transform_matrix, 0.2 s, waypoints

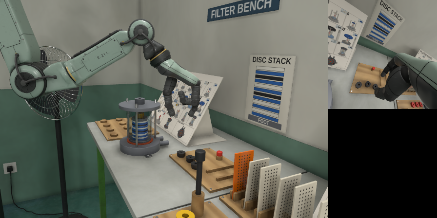R 617 97 171, -1 1 -100, 99 15 0, 25, tips 19 25 148, 20 84 150, 8 53 89, -13 48 80. Base. Camera 657 -651 353, -13 97 -23, 99 13 1
matrix: -0.153 0.988 -0.005 0.617 0.988 0.153 0.008 0.097 0.008 -0.004 -1.000 0.171; gripper: 0.025; thumb: 0.019 0.025 0.148; index: 0.020 0.084 0.150; middle: 0.008 0.053 0.089; ring: -0.013 0.048 0.080
base: 0.000 0.000 0.000

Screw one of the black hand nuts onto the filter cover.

matrix: -0.119 0.993 0.006 0.650 0.993 0.119 0.006 0.072 0.005 0.007 -1.000 0.127; gripper: 0.017; thumb: 0.020 0.029 0.148; index: 0.020 0.080 0.149; middle: 0.008 0.053 0.088
